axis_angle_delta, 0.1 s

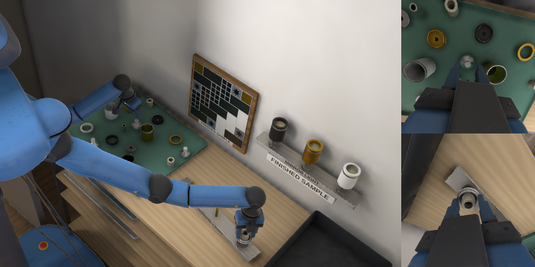R 478 -719 94, 0 -1 -100, -76 65 -1, 46. L 607 14 93, 29 0 -96, -1 -100 0, 38. Base. Camera -368 -1126 1573, 54 42 -73, 68 -73 8

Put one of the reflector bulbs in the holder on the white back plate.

right position: 0.0 0.0 0.0; rotation: 0.00 0.00 1.00 10.3
left position: 0.0 0.0 0.0
